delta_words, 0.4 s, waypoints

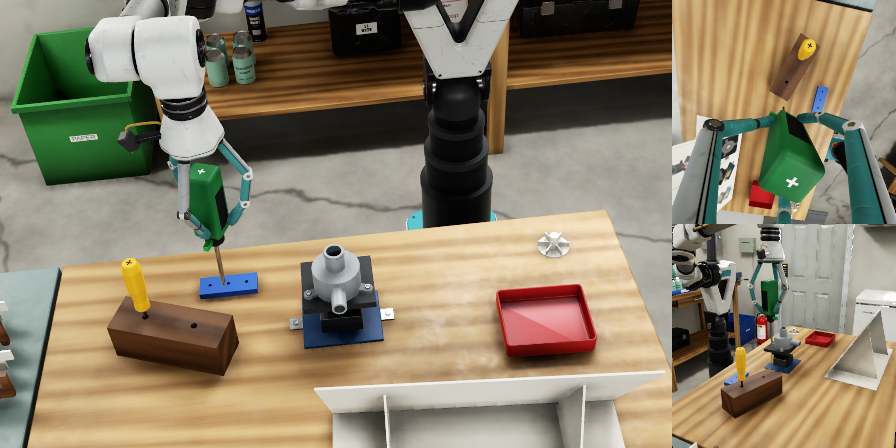R -255 915 990, -1 100 0, 28 1 96, 39, tips 0 -21 197, 25 15 199, -23 14 199. Camera 1198, -6 68 73, 100 8 0

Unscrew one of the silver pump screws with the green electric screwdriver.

R right 116 up 26 away 19 tipaway 0 close 15t500532487i449473474m551473474
